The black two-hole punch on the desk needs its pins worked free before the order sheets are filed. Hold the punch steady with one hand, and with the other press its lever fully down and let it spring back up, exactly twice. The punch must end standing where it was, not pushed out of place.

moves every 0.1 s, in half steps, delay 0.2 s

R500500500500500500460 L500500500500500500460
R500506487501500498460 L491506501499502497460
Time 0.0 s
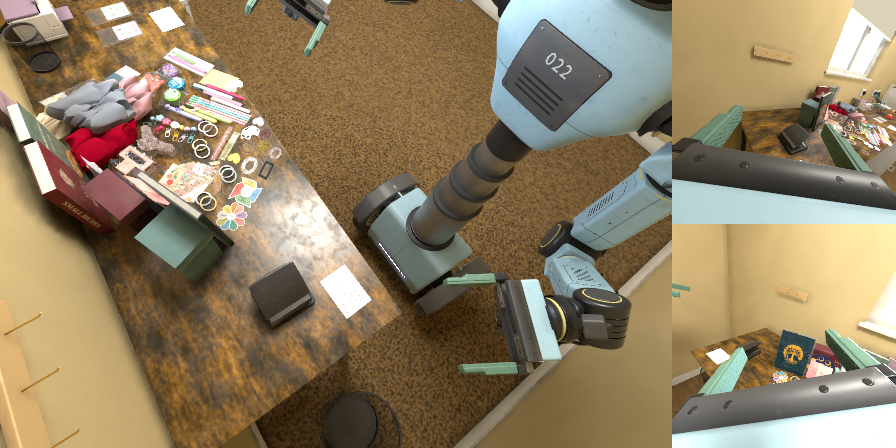C566 R479598386467508406413459527110e552623478 L551614260400507495495500600110e644656308

R500516466504500495460 L479514506499506496460
R500528443507502492460 L465524510499510491460
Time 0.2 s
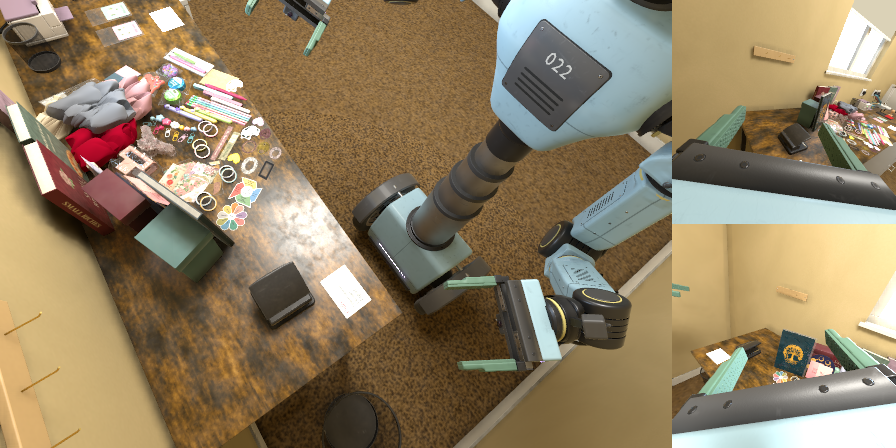C566 R479598386467508406413459527102e552623478 L550614260400507496496501600095e644656308

R499538426510502489460 L454532512497512489460
R497544417511502487460 L446538512496514486460
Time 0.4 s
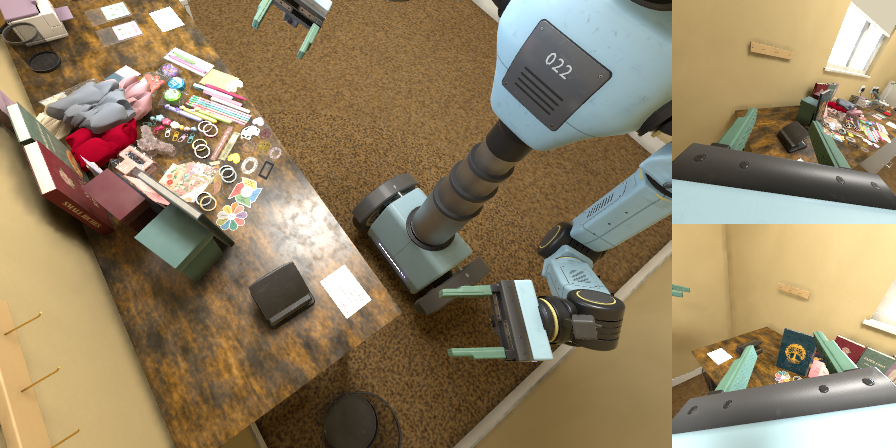C566 R479600383467509406412460527080e551622479 L549616261400508497497501600073e643656307

R498546415511502487460e426452482 L445540514496514486460
R499546418511504487463e436492458 L447540514496514486470
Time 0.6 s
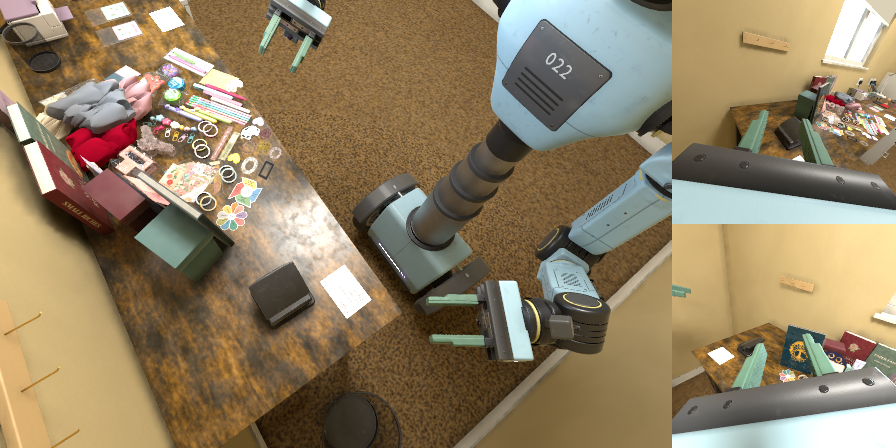C566 R479605372467515407410464525044e545617479 L542620262401514503503502600037e641656305

R499546418511504487500e452542434 L447540514496514486500
R498546415511502487500 L447540514496514486500
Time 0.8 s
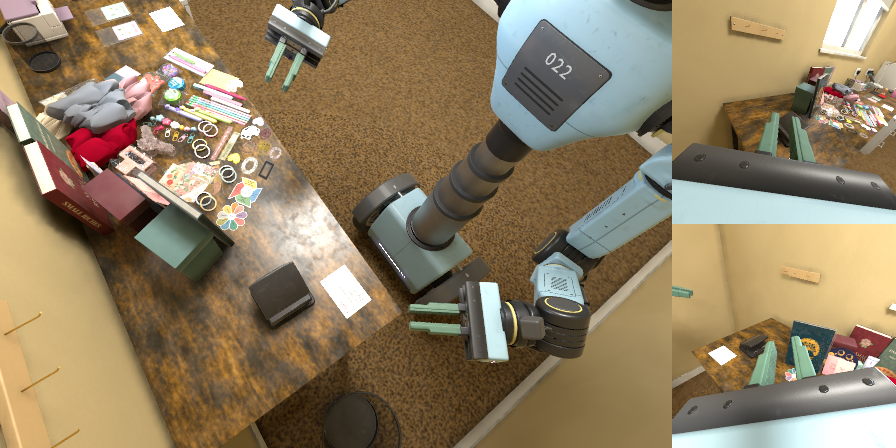C566 R479610363468520408409467525016e537611478 L536625264402519508509503600008e638655302

R497546411511502487500 L448540512496514486500
R499546411511502487500 L450540513496514486500
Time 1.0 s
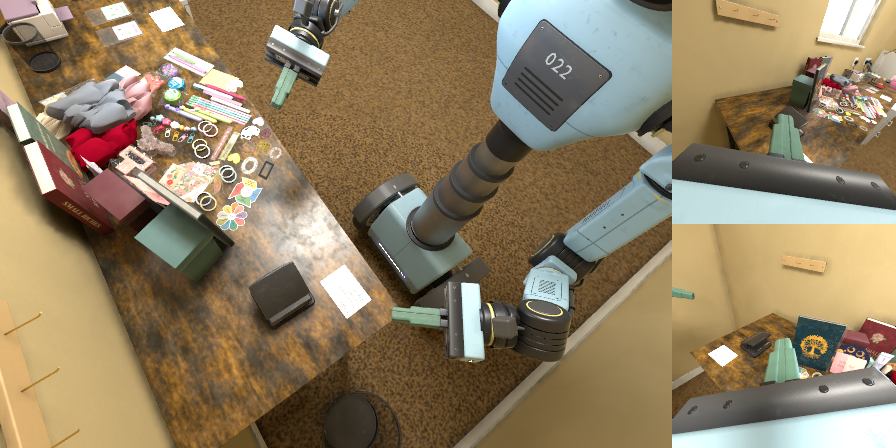C566 R479614354468525409408471525000e532615471 L530629265404524513514504599000e635654299

R501546414511502487500 L451542514496514486500
R500546416511502487500 L451542514498514487500
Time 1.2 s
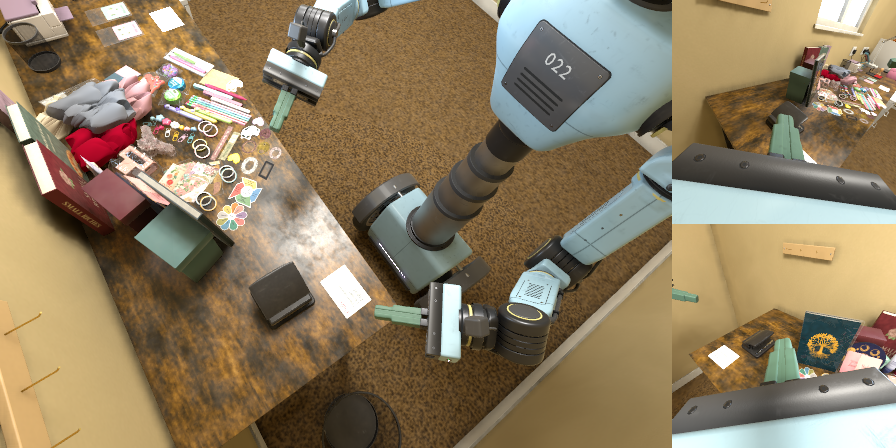C566 R479619344469530410406475524000e528623461 L524633267406529518520505598000e631653297

R498548415511502487500 L451542514498514487500
R497548417511502487500 L451542514496514486500
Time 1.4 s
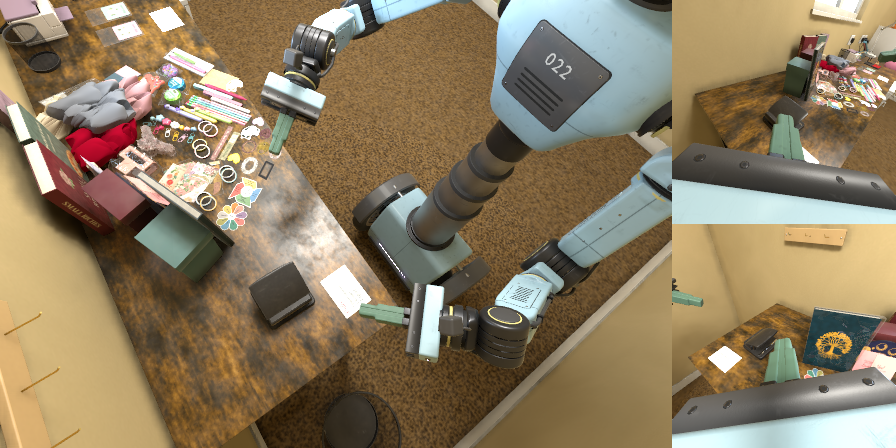C566 R479625334470535412405478524000e526628450 L519638268409534522525505597000e627651294

R499548418509504486500 L451544514496514486500
R499550420509504486500 L453544514496514486500
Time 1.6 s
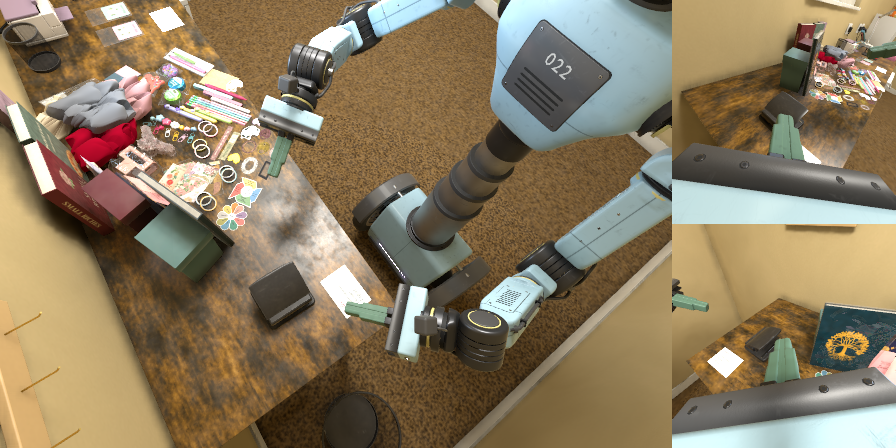C566 R478630325471540413404483523000e524632440 L514643270412539527531504595000e623649292

R499552420510502489500 L455546515496514486500
R498554422510502489500 L456548513496514486500
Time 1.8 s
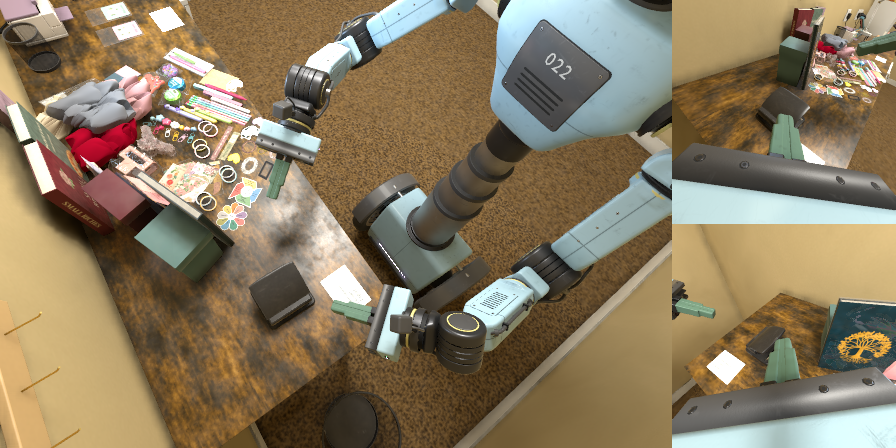C566 R478634318472544415404486524000e523634430 L510646271415543530535504594000e618647290

R498556422511502487500 L458550514496514486500
R499558426511502487500 L462550513496514486500
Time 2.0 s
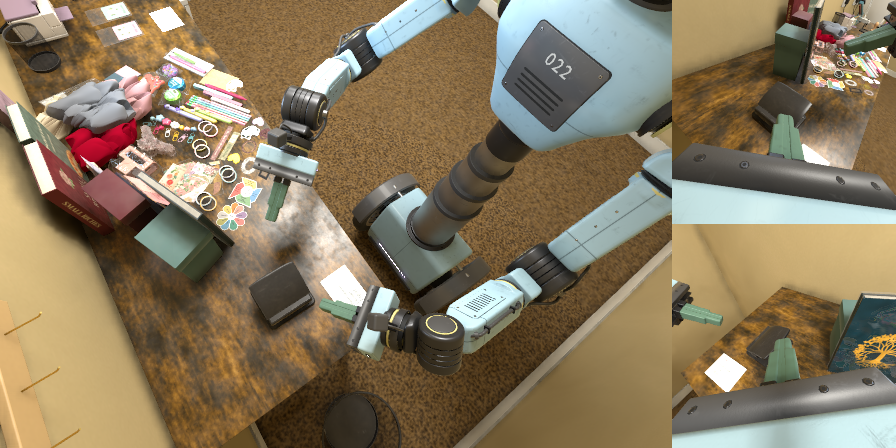C566 R478641307474549417403490524000e523635420 L503653273420549535541503591000e613644289

R496560434510502489500 L467550512496512486500
R495554450508504490500 L475544511497510489500
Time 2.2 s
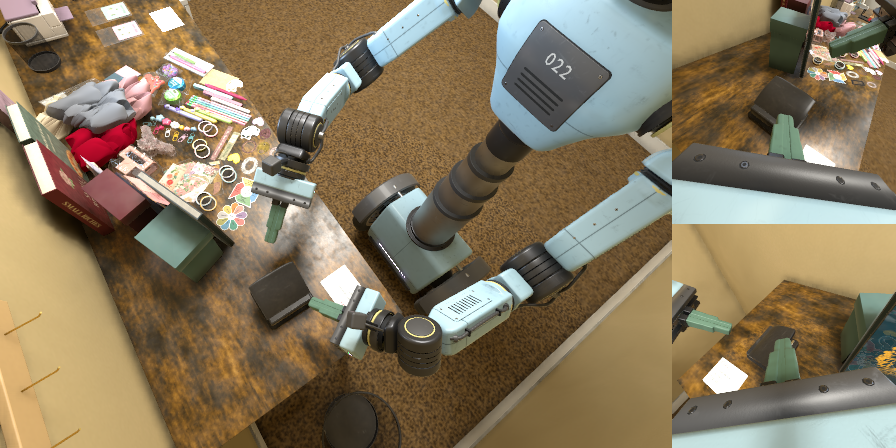C566 R478647298477554419403495524000e523635411 L499658274425553538546502589000e607640288

R497542470504502493500 L485534506498508493500
R499526485503502497500 L494520504497504495500
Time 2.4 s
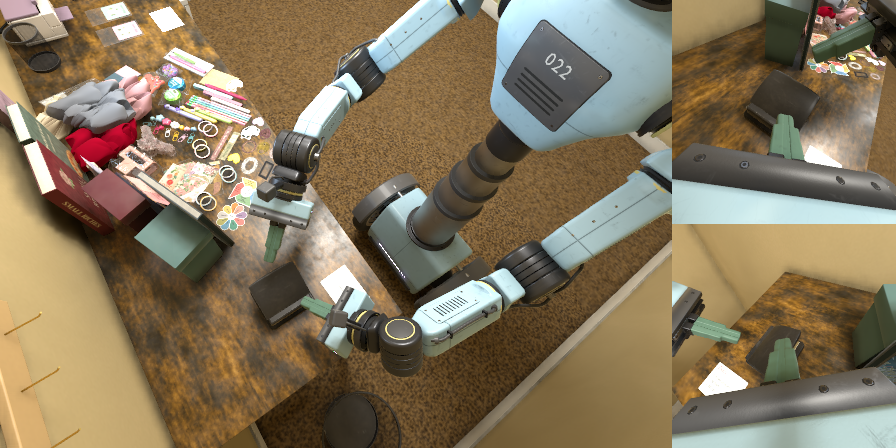C566 R478654292479558421403498525000e523633403 L495663275429557541550501586000e602637287

R499510496 L499506504499502497500
R500502500500500500500
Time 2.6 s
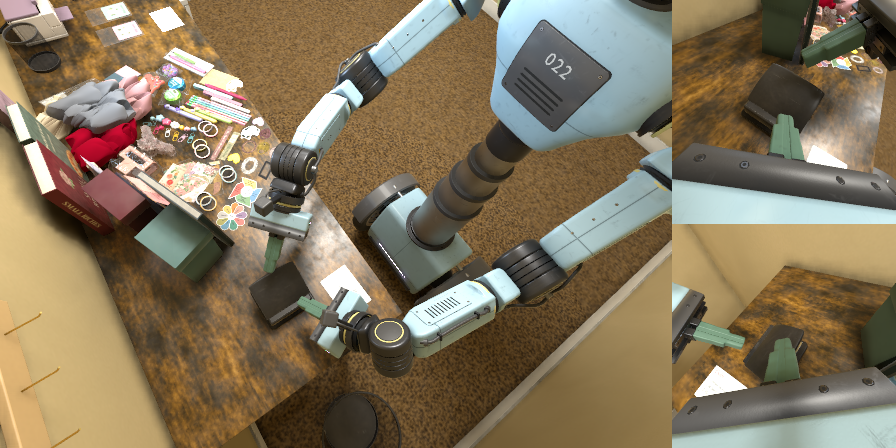C566 R478658289479559422403500526000e524633398 L494667276432559543553500585000e599634286

L501500498
hold
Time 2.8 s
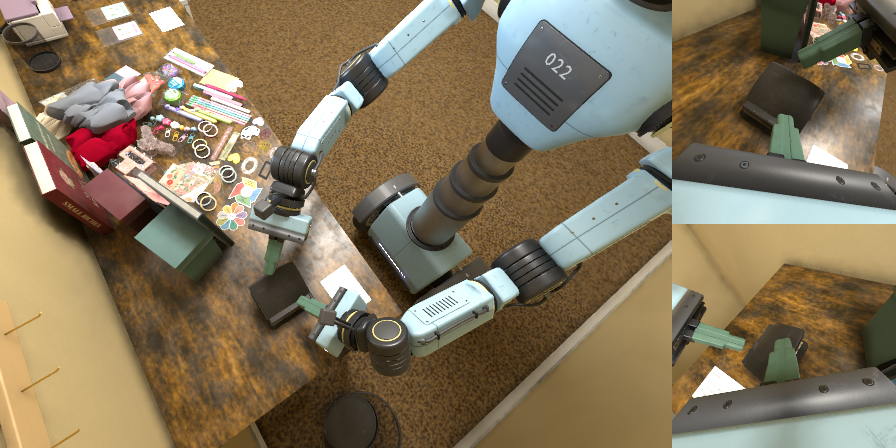C566 R478658288479560423403500526000e524632397 L494667276432560543553500585000e598633286

hold
R501500498 L499504502
R501504496 L497508503
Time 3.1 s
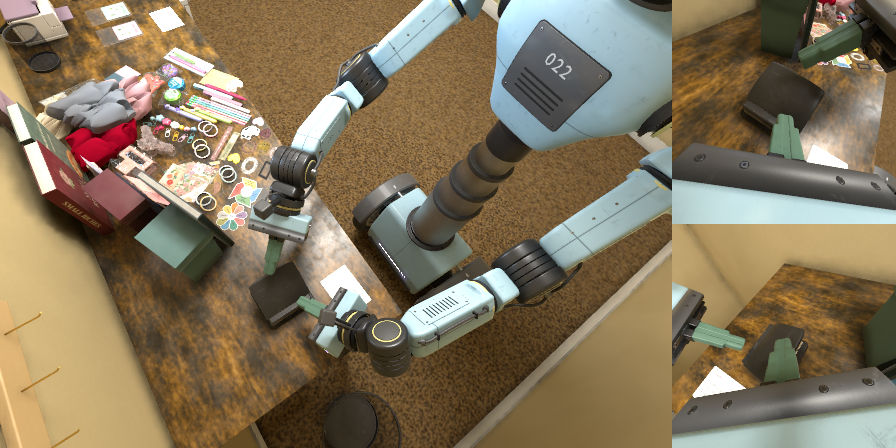C566 R478659288479560423403500526000e524632397 L494667276432560543553500585000e598633286

R504506493 L497516503
R505510491 L497520503
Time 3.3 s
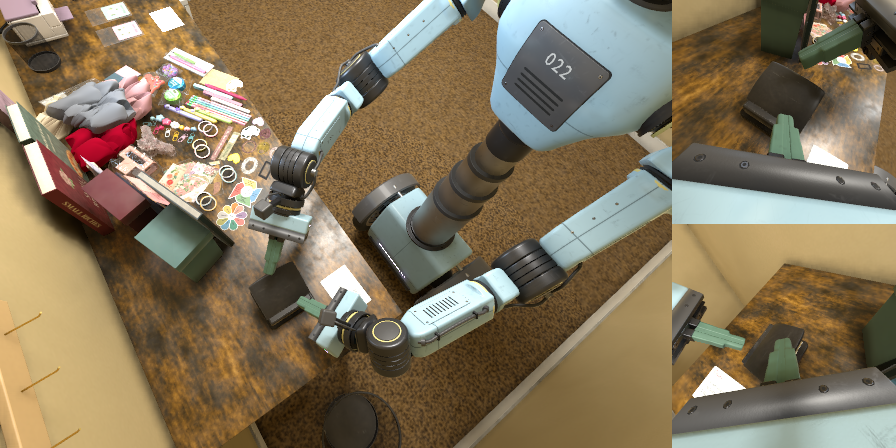C566 R478659288479560423403500526000e524632397 L494667276432560543553500585000e598633286

R505512491 L497522501
R504512495 L497522501
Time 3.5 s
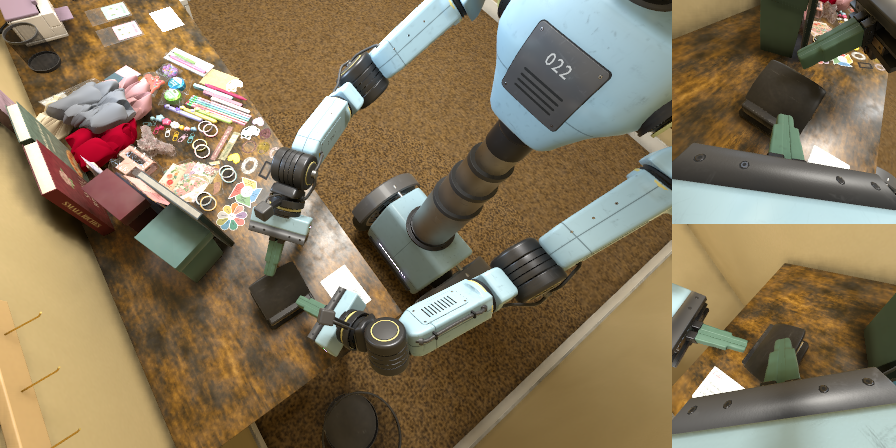C566 R478659288479560423403500526000e525633396 L494669277432560543553500585000e598633287

R503510499 L500518500
R500510500 L500514500
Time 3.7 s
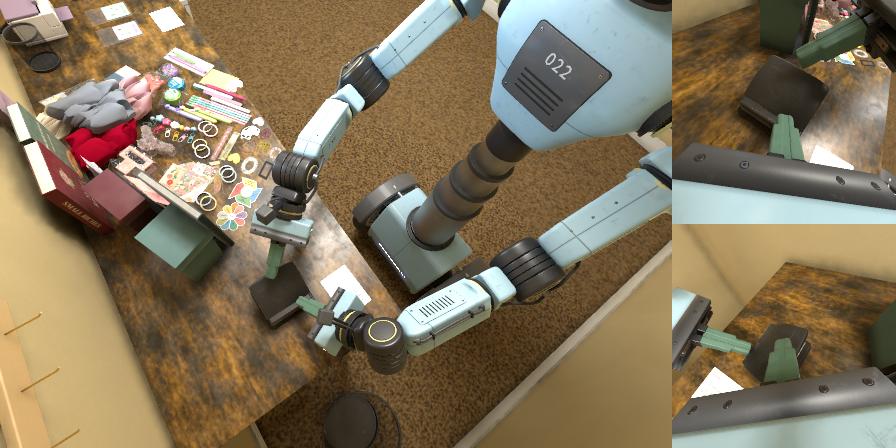C566 R479661287479560423403500526000e525633395 L493671277432560543553500585000e597633287

L502516501
hold
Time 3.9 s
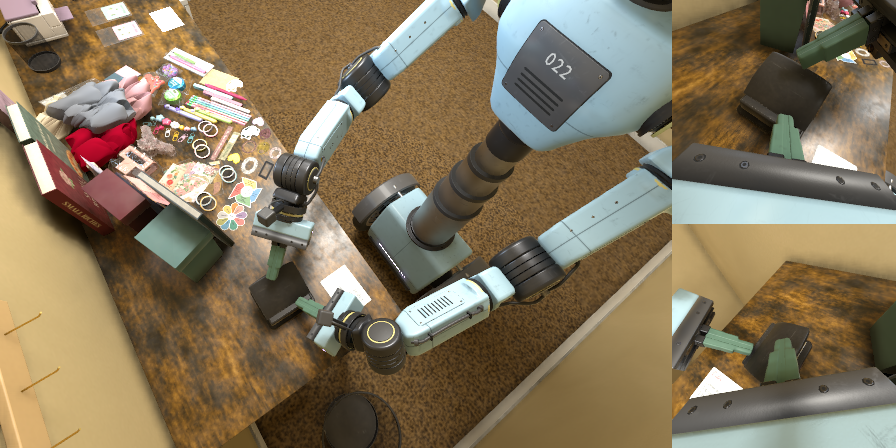C566 R479662287479560423403500526000e526633395 L493672277432559543553500585000e597633287

hold
R498508499
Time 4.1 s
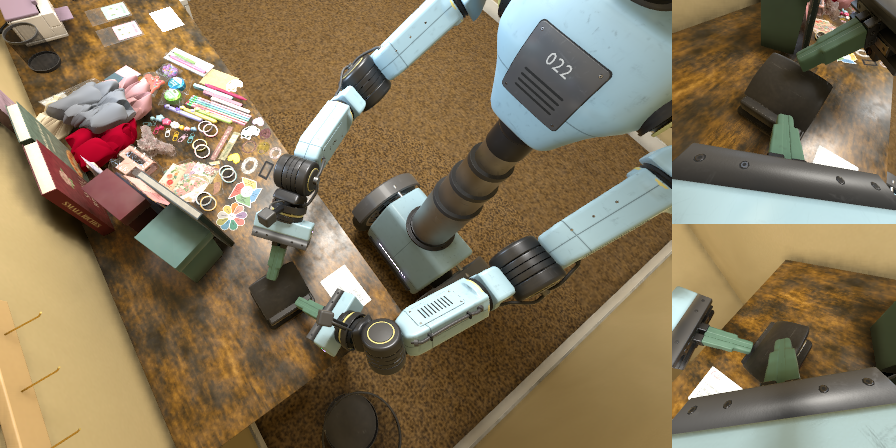C566 R479662287479560423403500526000e526633395 L493672277431559543553500585000e597632287

R498518499
R499526502
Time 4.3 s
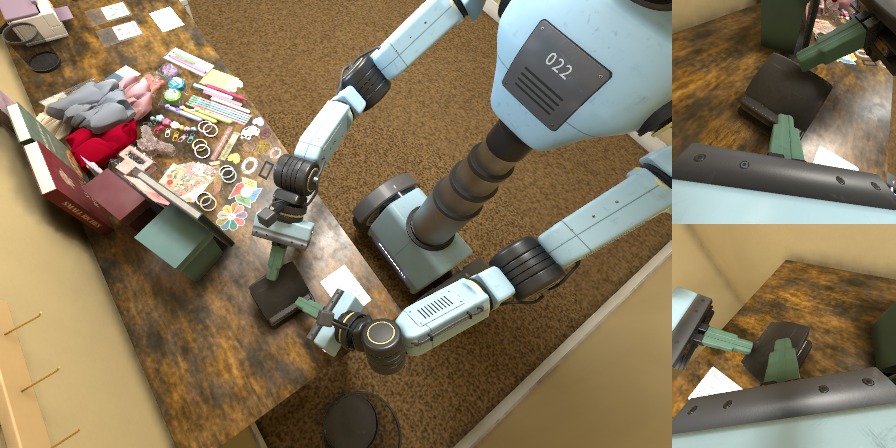C566 R479662287479560423403500526000e526633395 L493672277431559543553501585000e597632287

R497528503
R496538505
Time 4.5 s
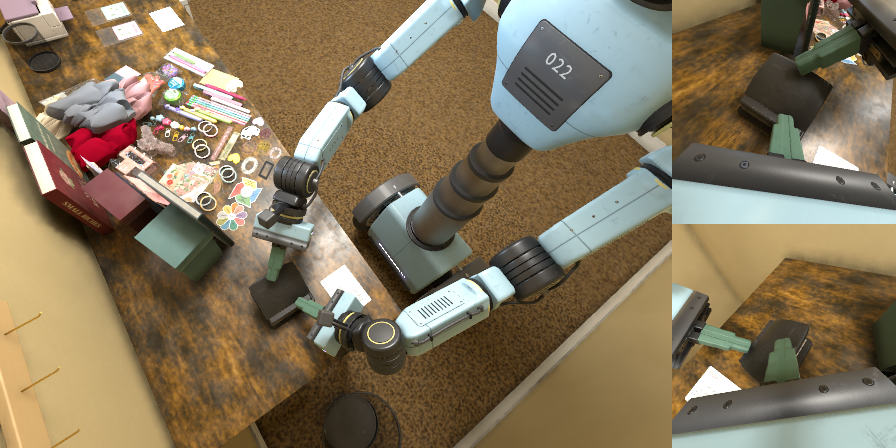C566 R479664287479559422403500526000e526633395 L493672277431558543553501585000e597633287

R496542507
R495546509
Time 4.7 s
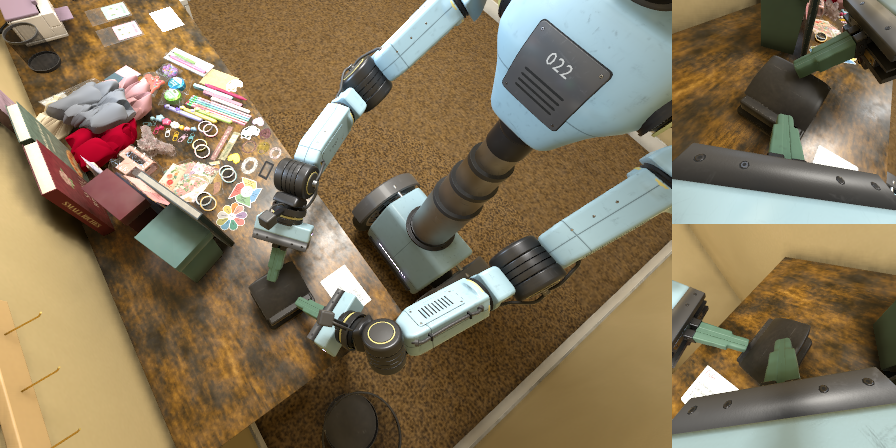C566 R479666287479559422403500526000e526634395 L493672277431558543553501585000e597633287

R495548509
R499548510
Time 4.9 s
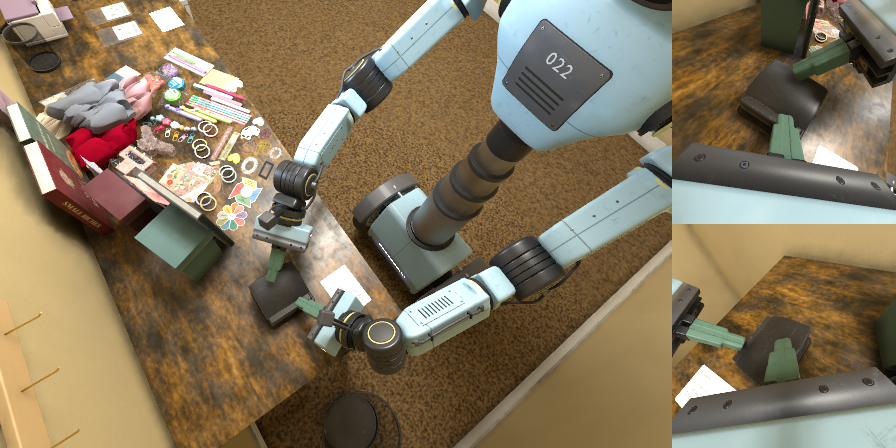C566 R478668287479558421403499526000e527634395 L493672277431558543553501585000e597633287

R501552511
R501554511
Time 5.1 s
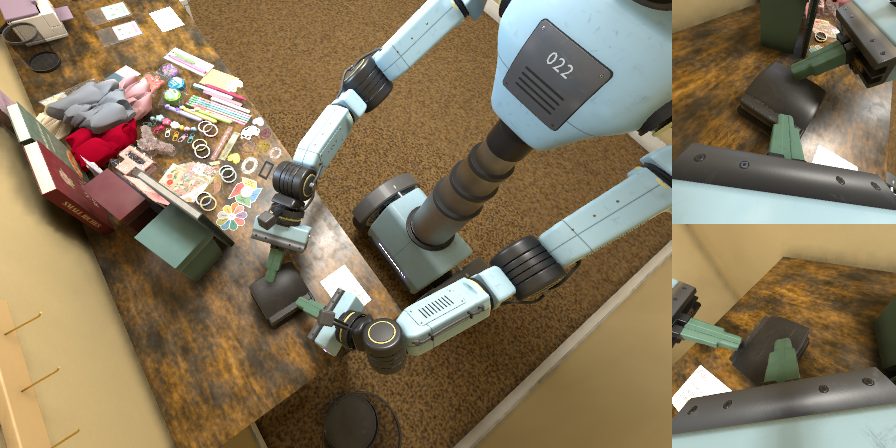C566 R477669287478556420403499526000e527634395 L493672277431559543553501585000e597632287

R503554509
hold
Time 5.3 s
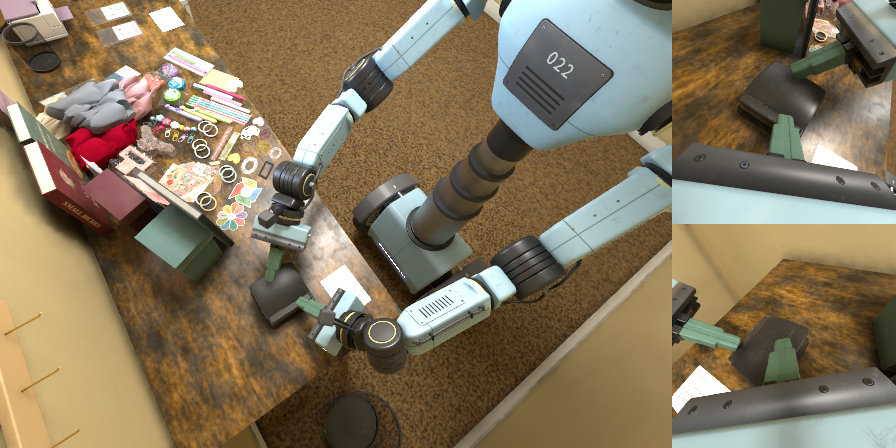C566 R477669287478555420403499526000e527634395 L493672277431559543553501585000e597632287

hold
R504542506
R507528504
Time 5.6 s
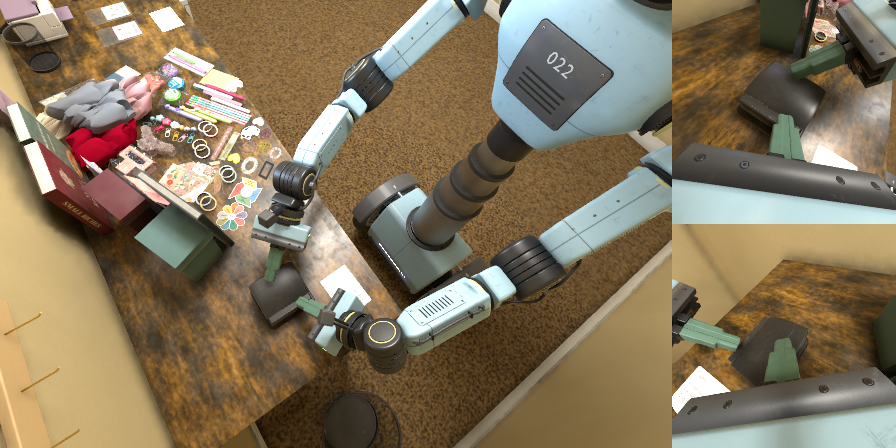C566 R477669287478555419403499526000e527634396 L493672277431559543553501585000e597633287

R508510501
R505492497
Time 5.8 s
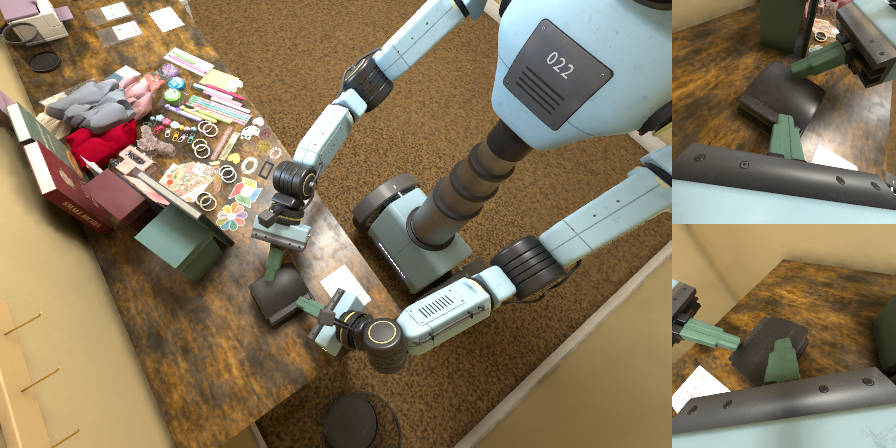C566 R477669287478555420403499526000e527634396 L493672277431559543553501585000e597633287

R505480497
R503476499
